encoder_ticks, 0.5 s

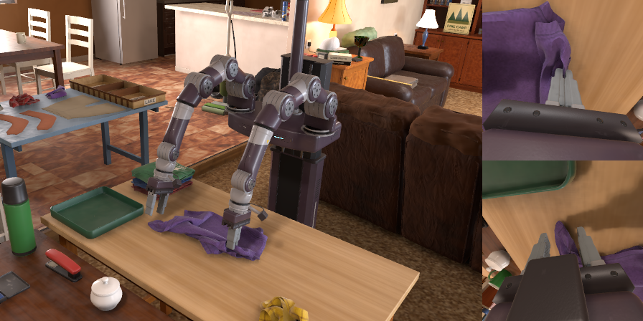R joints -3 54 38 56 -3 12 95, 597 -162 849, 34 1 -94, -94 -1 -34, 49. L joints -2 57 32 61 -2 18 -86, 569 174 837, 21 0 -98, 98 0 21, 4. Torso joints 795. Base. Camera 1608 934 1711, -74 -53 -40, -60 80 5
2012,2665,2477,2685,2012,2188,3133,49,2026,2699,2409,2738,2030,2254,1064,4,795,0,0,2048

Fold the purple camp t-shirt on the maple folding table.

2020,2612,2453,2721,2038,2280,2937,70,2026,2699,2409,2738,2030,2256,1064,3,795,0,0,2048
